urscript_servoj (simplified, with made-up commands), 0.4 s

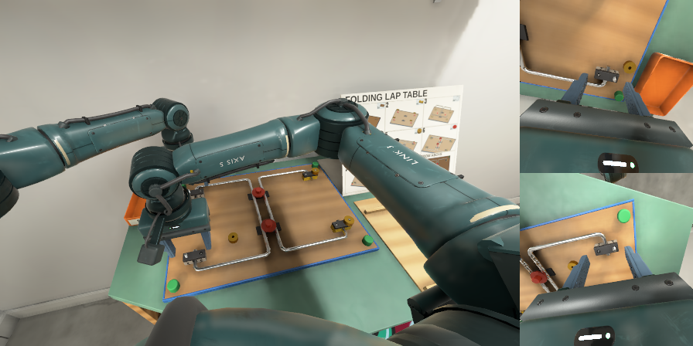R joints 88 8 -94 101 -92 87 -81, 361 44 70, -1 -1 -100, 10 100 -1, 64. L joints 92 7 -100 59 97 -82 46, 560 23 70, 0 -1 -100, 10 99 -1, 64. Torso joints 333. Base. Head -19 41. Camera 109 -27 469, 71 -24 -66, -32 -95 0
right: servoj([1.5387, 0.1471, -1.6328, 1.7687, -1.6037, 1.5190, -1.4204])
right: rq_move(106)
left: servoj([1.6022, 0.1157, -1.7455, 1.0260, 1.6937, -1.4364, 0.7958])
left: rq_move(106)
set_torso([0.333])
set_base([0.000, 0.000, 0.0000])
set_head([-0.3303, 0.7202])

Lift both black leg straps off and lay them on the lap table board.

right: servoj([1.4956, 0.1403, -1.6753, 1.7522, -1.6531, 1.4792, -1.4244])
right: rq_move(160)
left: servoj([1.5694, 0.1055, -1.7901, 1.0090, 1.6947, -1.3809, 0.7883])
left: rq_move(159)
set_base([0.000, 0.000, 0.0001])
